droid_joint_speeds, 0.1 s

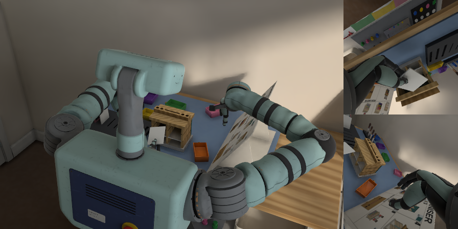R joints 86 59 -66 110 84 -75 72, 541 -92 1041, 8 4 -100, 90 42 9, 40, tips 13 13 105, 18 66 106, 3 66 105. L joints 98 31 -126 125 59 -120 25, 461 150 895, 94 31 14, -20 17 96, 0, tips 12 -33 105, 17 -44 106, 4 -46 106. Torso joints 245. Base. Camera -504 -352 1799, 75 33 -58, 42 -91 2

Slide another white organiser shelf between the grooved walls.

[-0.01, -0.01, 0.00, -0.01, -0.01, 0.00, 0.00, 0.49, 0.000, 0.000, 0.000, 0.000, 0.000, 0.000, 0.000, 0.000, 0.000, 0.15, 0.07, -0.21, -0.05, -0.81, 1.13, -1.36, 1.00, 0.000, 0.000, 0.000, 0.000, 0.000, 0.000, 0.000, 0.000, 0.000, 0.004, 0.000, 0.000, 0.00]
